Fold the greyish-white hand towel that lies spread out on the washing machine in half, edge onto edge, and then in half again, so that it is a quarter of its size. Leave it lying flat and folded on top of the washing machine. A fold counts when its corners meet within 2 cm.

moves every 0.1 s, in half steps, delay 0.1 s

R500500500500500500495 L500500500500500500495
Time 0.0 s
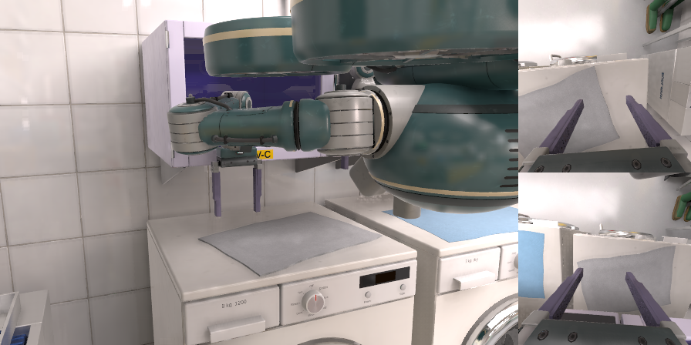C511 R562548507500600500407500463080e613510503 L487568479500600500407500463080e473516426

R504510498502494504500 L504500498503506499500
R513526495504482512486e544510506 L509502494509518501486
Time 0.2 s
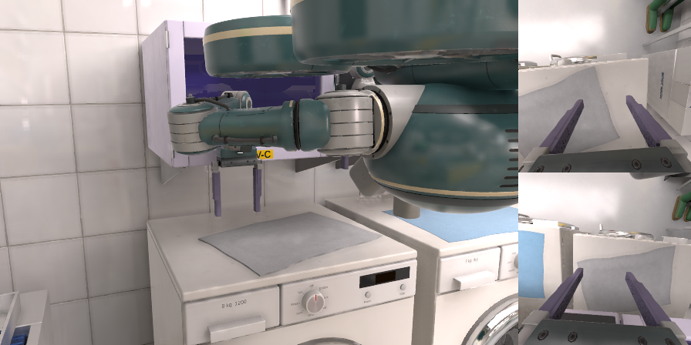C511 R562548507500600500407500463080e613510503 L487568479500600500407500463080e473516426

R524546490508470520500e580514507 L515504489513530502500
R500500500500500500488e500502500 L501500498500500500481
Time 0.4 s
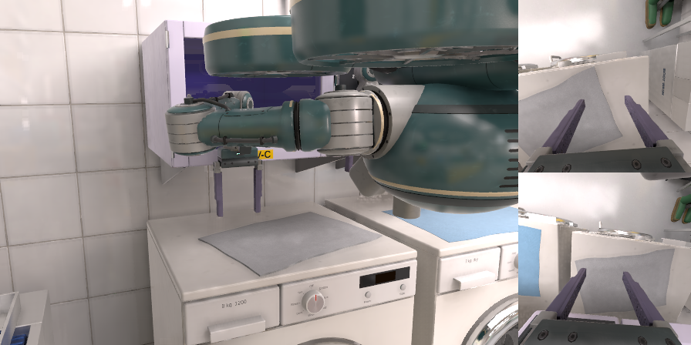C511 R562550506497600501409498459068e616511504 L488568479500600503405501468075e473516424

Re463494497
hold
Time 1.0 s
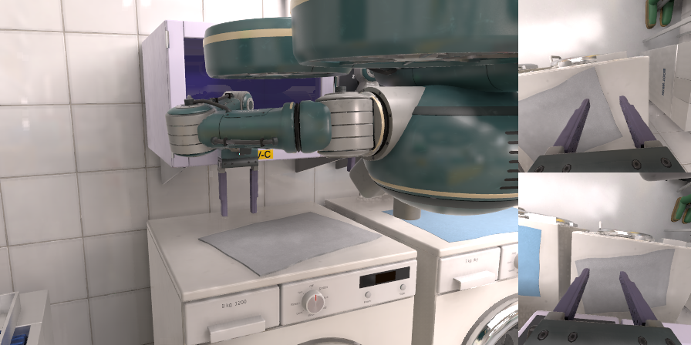C511 R563550506497600501409498459056e616511504 L488569479500600502405501468056e473517424

R505570496506480509492e541516504 L508532496511520502494
R509600494509468511500e557530502 L512548494515530506500e496510478
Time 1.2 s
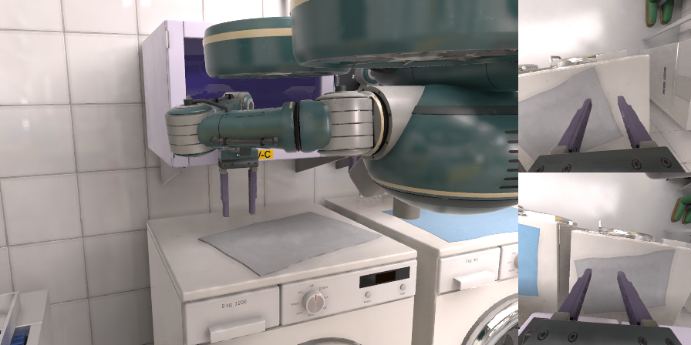C511 R563553506495600502410497456044e617511504 L489570479500600504404501471045e473517424

R511602495513462513496e556542500 L512550494515534506495e493518464
R507582500516462516500 L511542498518534505500
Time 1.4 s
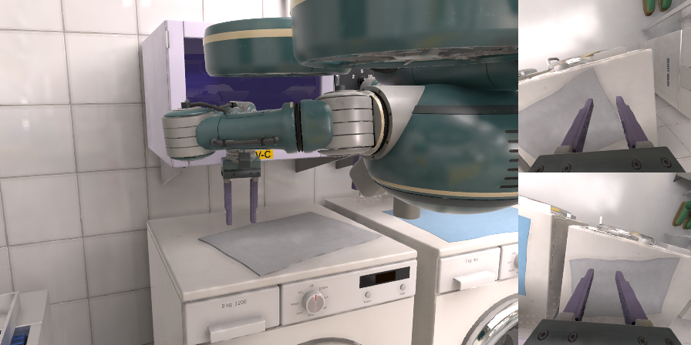C511 R564563506491599505416495446037e622514504 L490575478498600509402500481039e472518421

R507558505519462515496 L510532500518534505496
R507540507520464514500 L512526501516534509500
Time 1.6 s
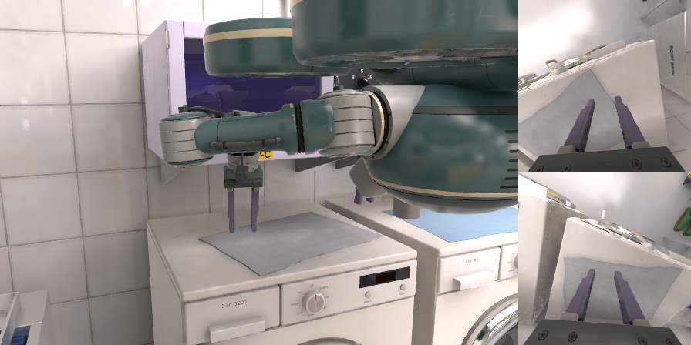C511 R564571506484598509424494435033e627518504 L491579478498599516400499492034e471520418

R508532510523464513497 L511522502516534511496
R506526512521466515500 L508518503516534511500
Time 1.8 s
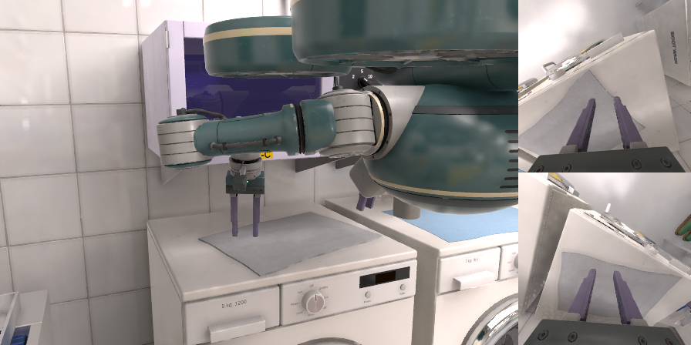C511 R565575506479597513433496426029e632521503 L492581478497598521400496504030e471521415

R506522512523466516496 L508516503518534512497
R506518512523466516500 L508514503518532512500
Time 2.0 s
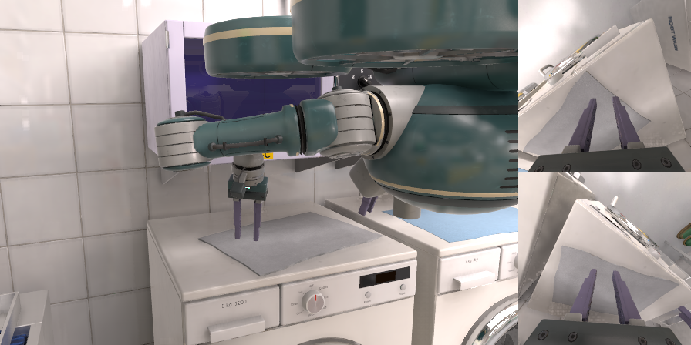C511 R565577507474595517440498420029e636523502 L492583478496597526401493512030e471521413

R506516512524466514496 L508514503517532514496
R507514515523466513500 L507512505517532514500
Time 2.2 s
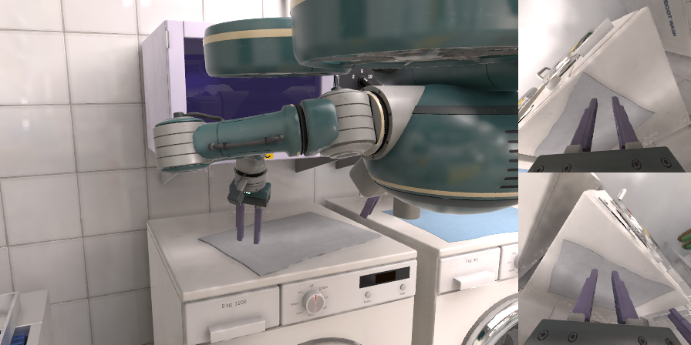C511 R566579509465591522452502412022e642525500 L494584479495594534404486525023e471522410

R507514515523466513497 L508510506518532517496
R508514513524466511500 L508510506518530517500
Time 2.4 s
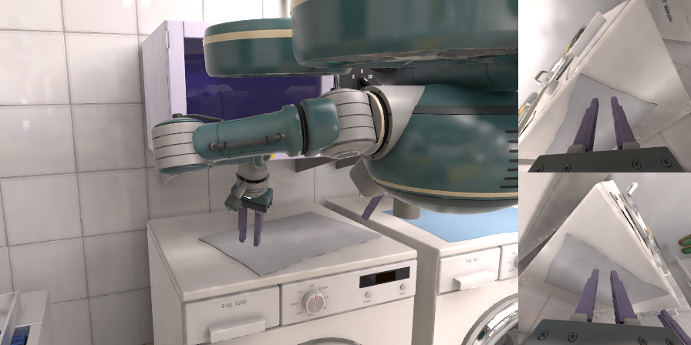C511 R567580510458588524463508407018e646526498 L494585479495592540408480535019e471522408

R508514513525466510496 L508508506516530519496
R509512518526466508500 L507508507515530517500
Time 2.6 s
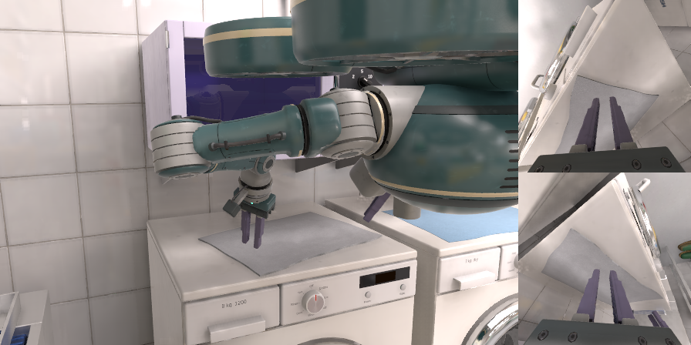C511 R568582511452584526473514405015e651527496 L495586480493589546414472542015e471522406

R510512521529468508496 L509506508515530520496
R510508524530470506500 L508504510515528520500
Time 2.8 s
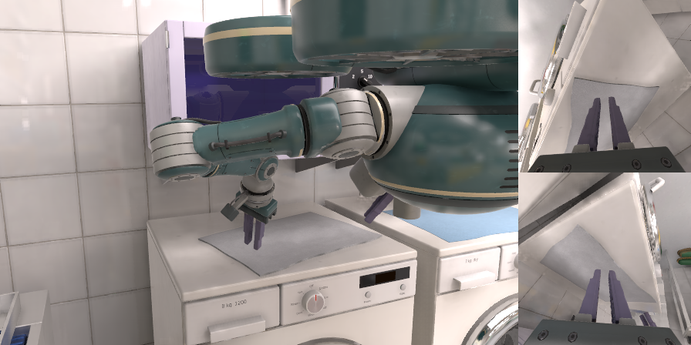C511 R569583513447580527484522404011e655527493 L496587480493586551421464549011e471523404

R509508526533472505500 L509504508517528521500
R507508532534474504500 L508504510516526523500
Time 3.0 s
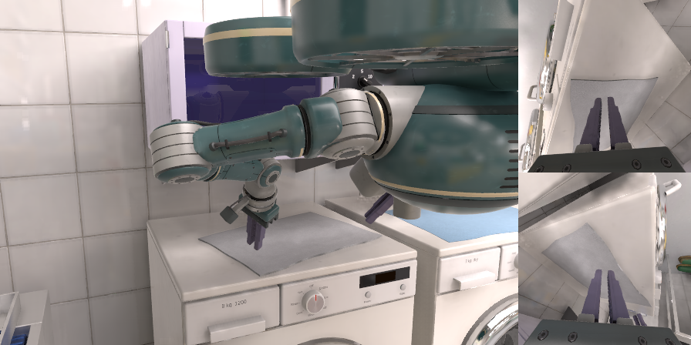C511 R569584515443577529491529405010e658527491 L496587481492583555426458553011e471523404

R506508533535476505496 L508504510517526524496
R505508535537476503500 L509504511517526524500
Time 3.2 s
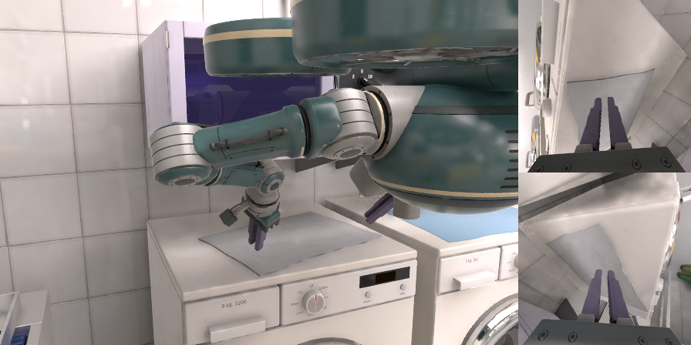C511 R570585518438571533501543410006e660527490 L497588482491579561437448558006e471524403

R503510534537478503500 L509506508517524524500
R499516536538478502500 L507510507516522526500
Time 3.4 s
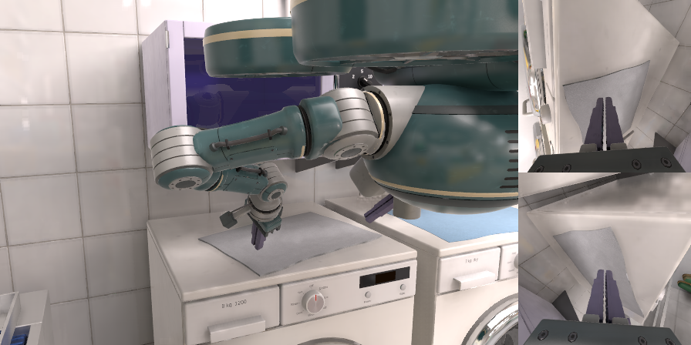C511 R571585522435566536508554416003e661528488 L498588483490574567447439560004e471525402

R496522541539480500495 L507516505518522527495
R493526542536482501500 L506520502518518527500
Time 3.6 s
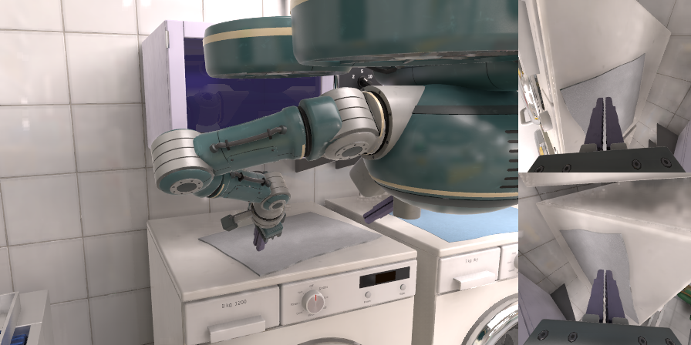C511 R570587525431561539513564424000e661529487 L499589484489569571457432560000e472527402

R491530542536484501500 L508524498517516524500
R491532535532488500500 L507522497515512520500
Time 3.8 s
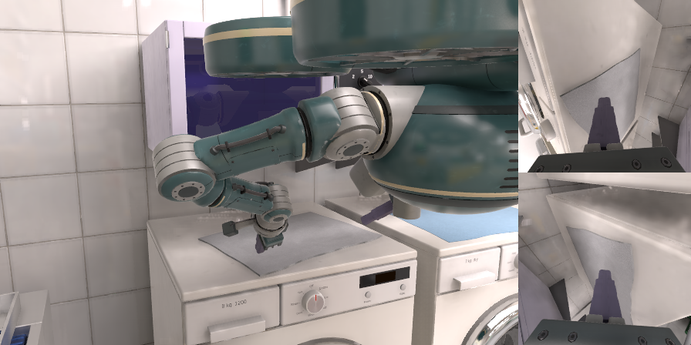C511 R570590530429556542518573434000e660532487 L500592484488564576467425558000e472529402

R492528529524492500500 L504520498512510518500
R495518518517496500500 L501514498508506513500
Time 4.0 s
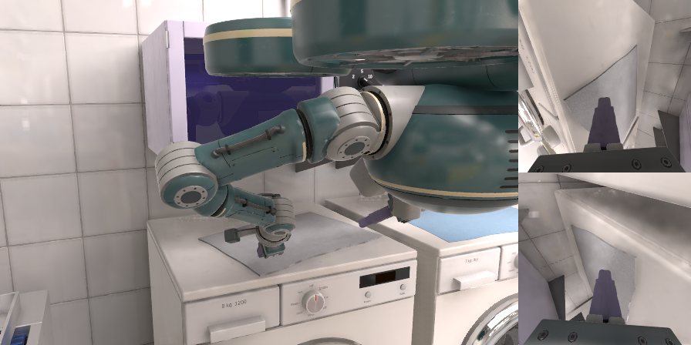C511 R569593533427551545520579442000e659537487 L500594484487559580475420555000e473531402

R498508511
hold
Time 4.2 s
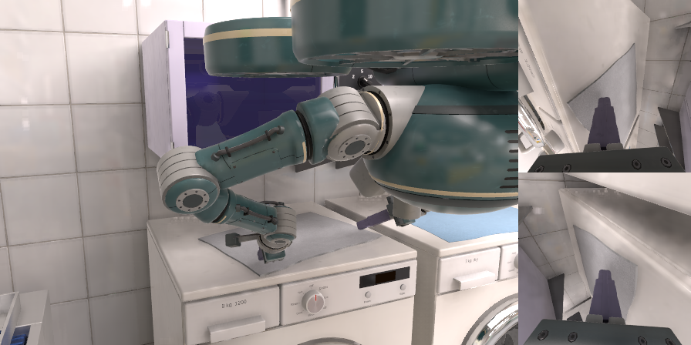C511 R568595534426549546521582447000e658540486 L501595483486557581479418553000e474533402

R501498503500500500500
hold
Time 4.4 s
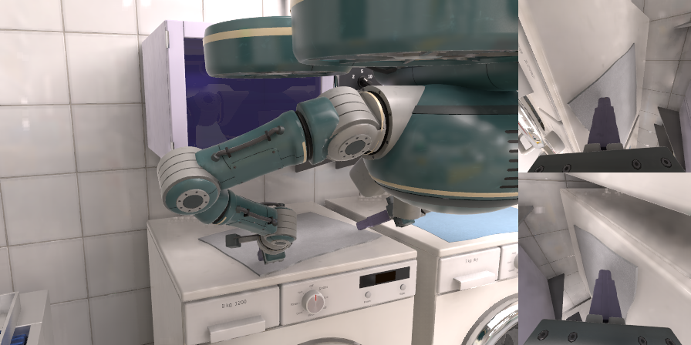C511 R568595535426549547521582447000e657541485 L501595483486557581479418553000e474534402

hold
R500502500 L500500500
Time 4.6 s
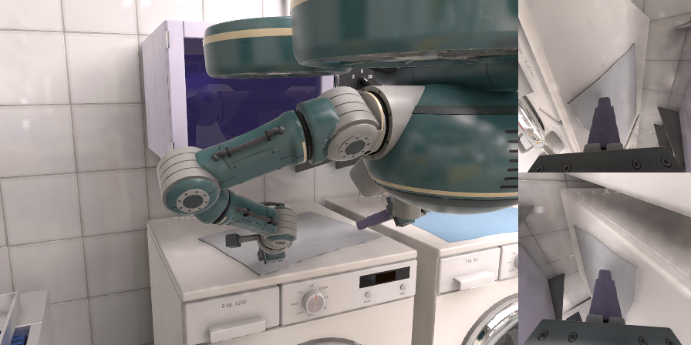C511 R568595535426549547521582447000e657540486 L501595483486557581479418553000e474534402

R500506500 L500504500
R500510500 L500510500
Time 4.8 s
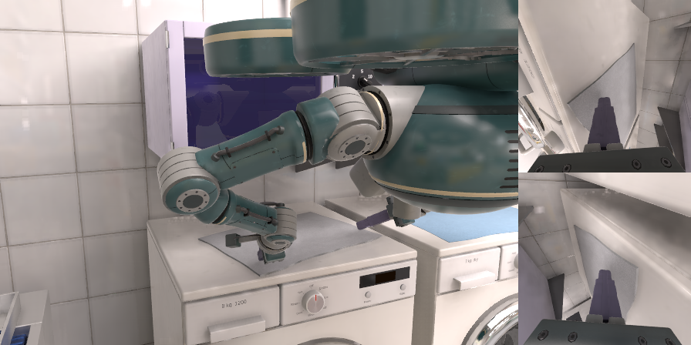C511 R568595535426549547521582447000e657540486 L501595483486556581479418553000e474533402

R499512497 L500514500
R499514497 L500514500
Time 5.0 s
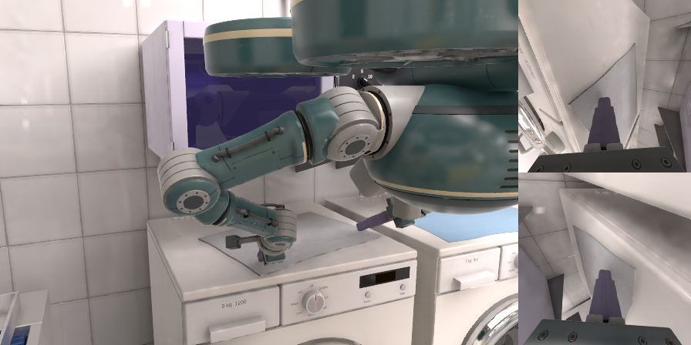C511 R568596535426549547521582447000e657541485 L501596483486556581479418553000e474534402

R500514500 L501514498
R500512500 L501512498
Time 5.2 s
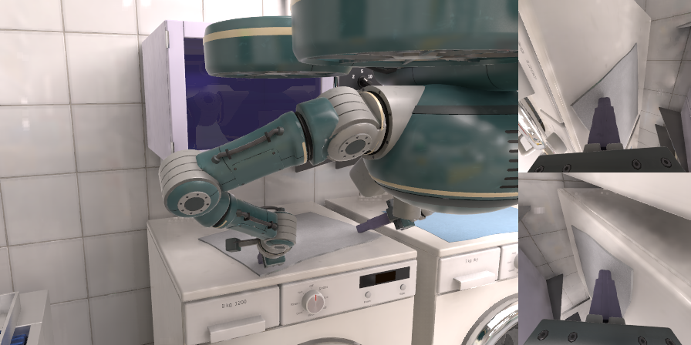C511 R568597535426549547521582447000e657542485 L501598483486556581479418553000e474535402

R500500500 L500500500
hold
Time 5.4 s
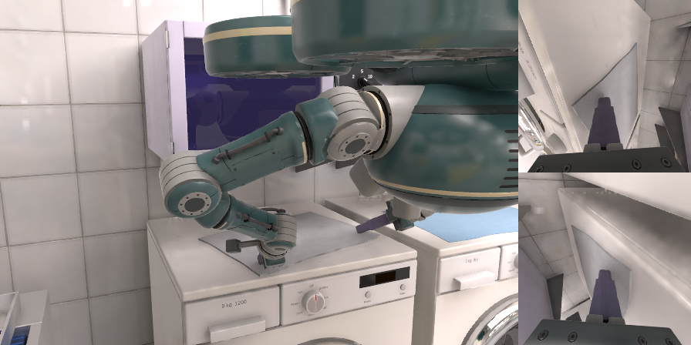C511 R568597535426548547521583447000e657543485 L501598483486556582479418553000e474535402

L500500500
hold
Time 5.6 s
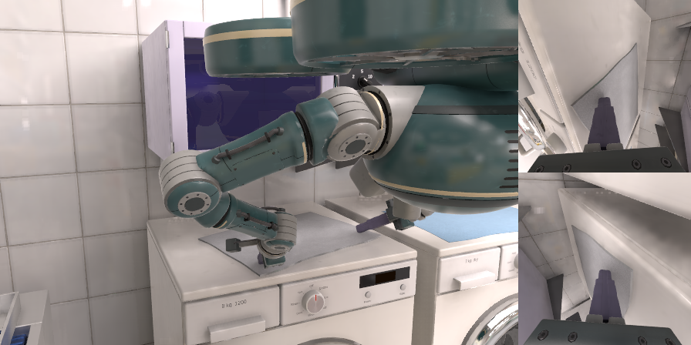C511 R568597535426549547521582447000e657542485 L501598483486556581479418553000e474535402

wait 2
R502502482 L492502490
R503504463 L483504479
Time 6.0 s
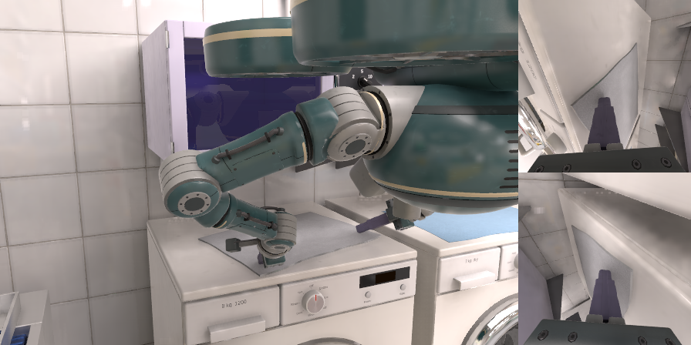C511 R568597535426549547521582447000e657542485 L501598483486556581479418553000e474535402

R503504439 L472504466
R503504425 L468504458
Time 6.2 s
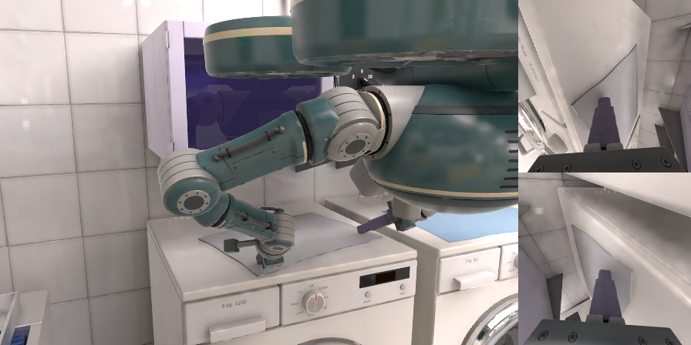C511 R568597532426549547521582447000e658543483 L499598482486556582479418553000e474534401

R502504416 L465504456
R500502415 L466504457
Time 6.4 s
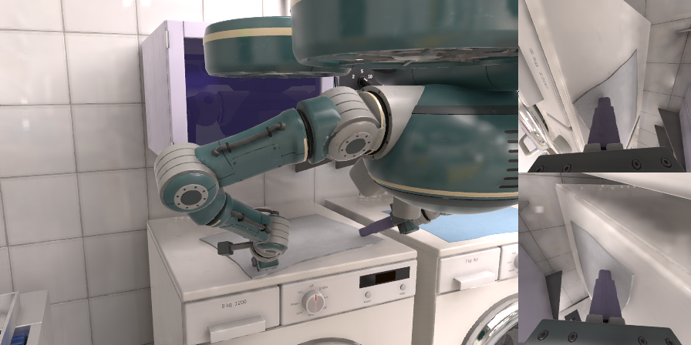C511 R569597525426549547521582447000e660544480 L496598479486556582479418553000e473531397

R496502415 L466504457
R493502418 L470504460
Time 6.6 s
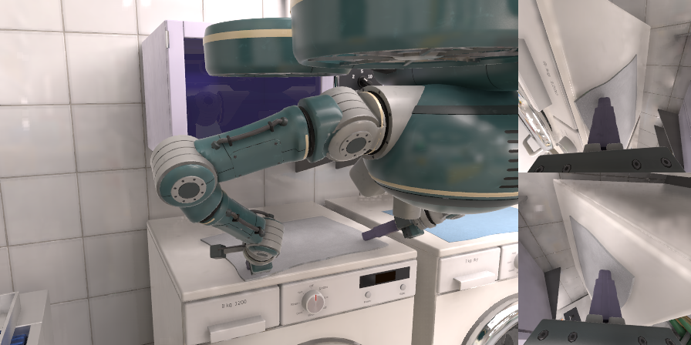C511 R568597517426549547521582447000e662546477 L493598475486556582479418553000e473528394

R498502426 L478504465
R507502437 L488502472
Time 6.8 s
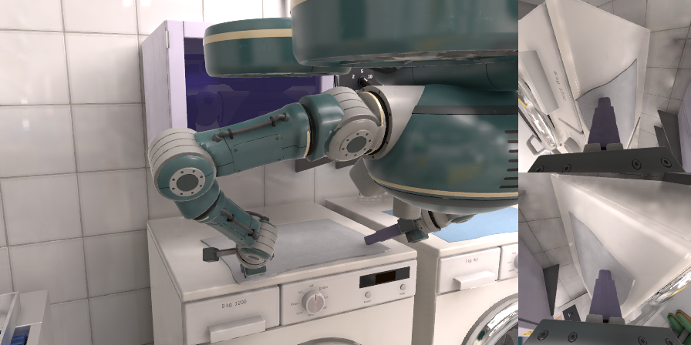C511 R568597512426549547521582447000e663547474 L491598472486556582479418553000e473525392

R512502450 L498504479
R513502463 L501504484
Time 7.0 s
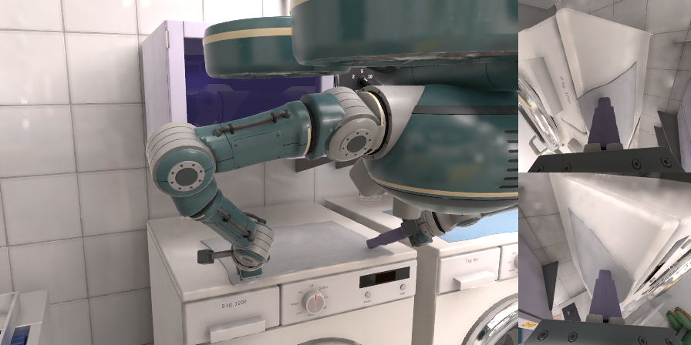C511 R568597503426549547521582447000e664548471 L489598469486556582479418553000e473523390

R509502480
hold
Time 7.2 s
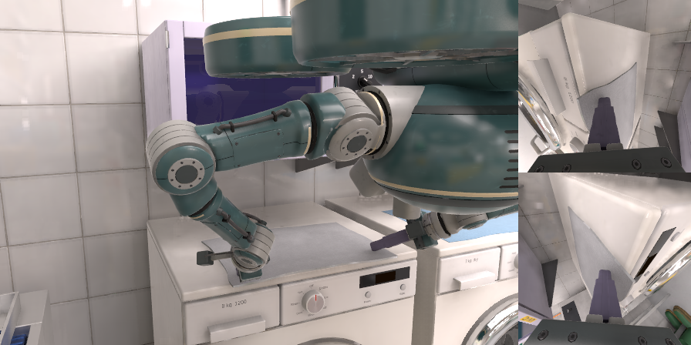C511 R569597500426549547521582447000e666548469 L489598468486556582479418553000e473523390

hold
R502502497
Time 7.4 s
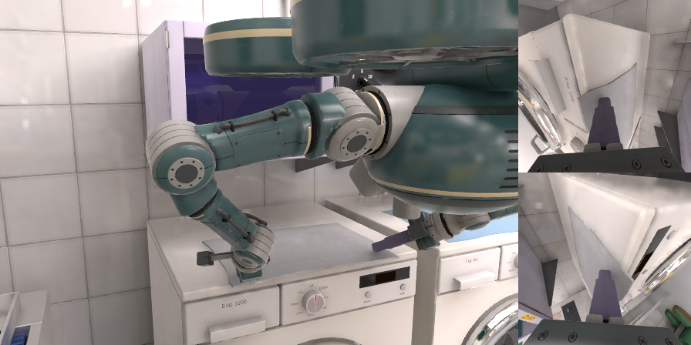C511 R570597499426549547521582447000e666548468 L489598467486556582479418553000e473523390

hold
R503492495500500500510 L502492494500500500510
R503474495503500502500 L503472492504502501500
R511460484508498503540 L504458476509504501540
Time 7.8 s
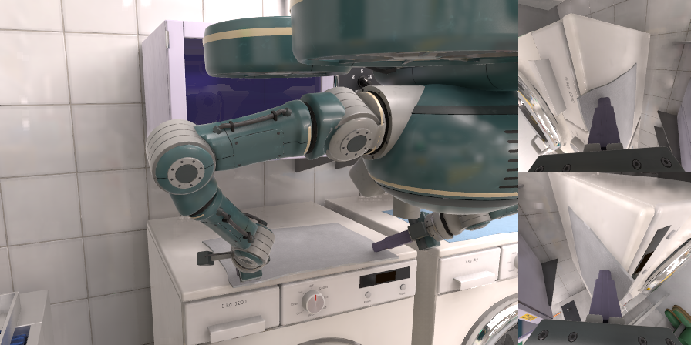C511 R570597499426549547521582447000e666548468 L489597467486556582479418553000e474523389

R525458467511498505540 L503454456513504502540
R538472451513500506540 L505472436515504503540
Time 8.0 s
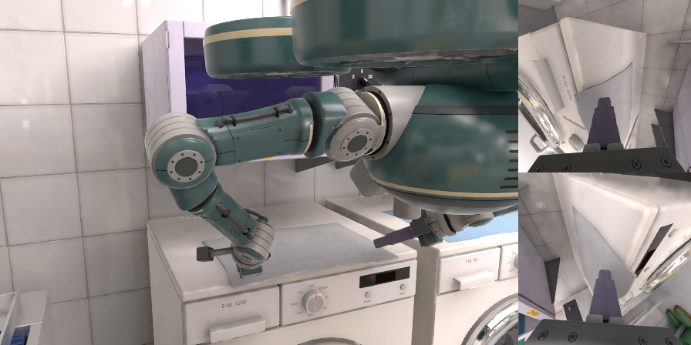C511 R571593497426547547520584449000e668546468 L489593466487554583480416551003e474519387

R543496445514500507540e530476467 L507494430516504501536
R535520456514498507500e514494469 L505522443516506501500
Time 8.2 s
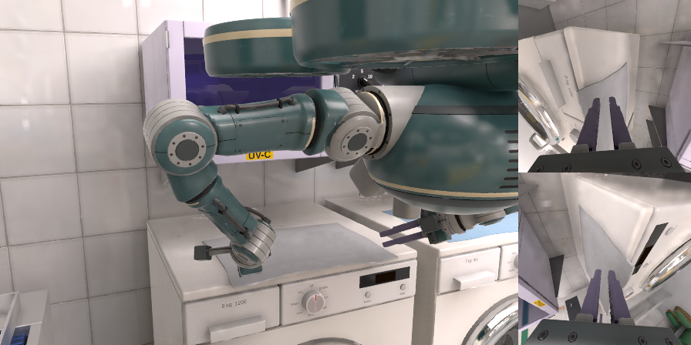C511 R575590493425544549519586452017e671543465 L490590460487550586481414547021e475515384

R523544470514498507500e500516471 L506544463518506502500
R507556486513498506500 L506556485514506505500
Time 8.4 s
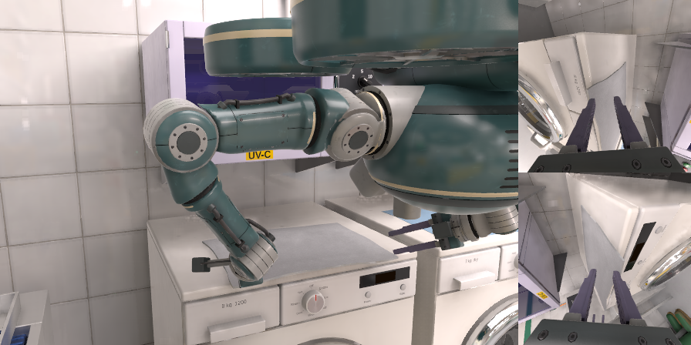C511 R578591488424540551517589457035e673541462 L490591453488545588482411543039e475516384

R497558498509498504500 L503558502509502504500
R484544516506500502500 L499544523
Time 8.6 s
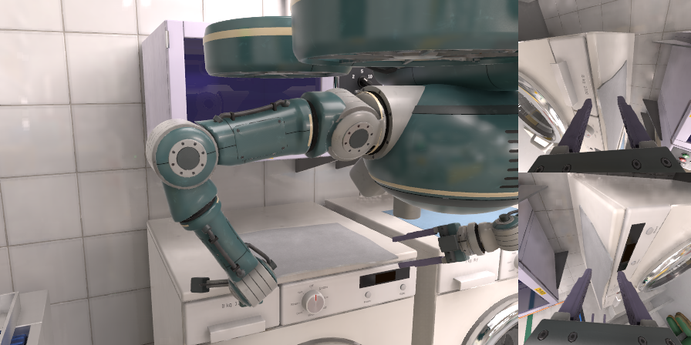C511 R580597486422535552515591461048e672545459 L491597451490540591484409538048e475523386

R473524535 L496526541
R472504537500500500480 L494504544500500500480
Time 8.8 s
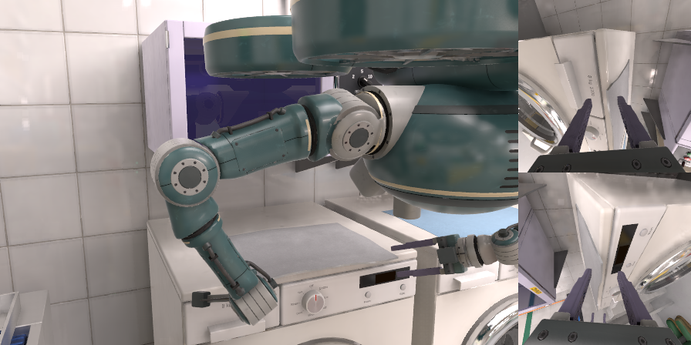C511 R578602487422534553514592463048e670549458 L491602453490538592485408536048e475529389

R483488525 L495490528
R495482507498500499460 L500482507500500500460
